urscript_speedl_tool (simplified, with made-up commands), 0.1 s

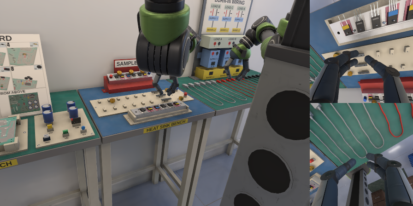R 400 280 926, 0 100 0, 100 0 -2, 24, tips 0 -21 146, 12 20 147, -12 20 147. L 68 329 803, 4 98 19, -99 7 -15, 14, tips 0 16 145, 12 -15 147, -12 -15 147. Base. Camera 392, 3 43 90, 100 -7 0

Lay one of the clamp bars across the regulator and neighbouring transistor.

right: speedl(in_tool([0.000, 0.000, 0.000, 0.00, 0.00, 0.00]), a=5)
right: rq_move(206)
right: set_thumb([0.000, 0.000, 0.000])
right: set_index([0.000, 0.000, 0.000])
right: set_middle([0.000, 0.000, 0.000])
left: speedl(in_tool([-0.041, -0.013, 0.039, 0.08, 0.45, 1.66]), a=5)
left: rq_move(226)
left: set_thumb([0.000, 0.000, 0.000])
left: set_index([0.000, 0.000, 0.000])
left: set_middle([0.000, 0.000, 0.000])
set_base([0.000, 0.000, 0.00])
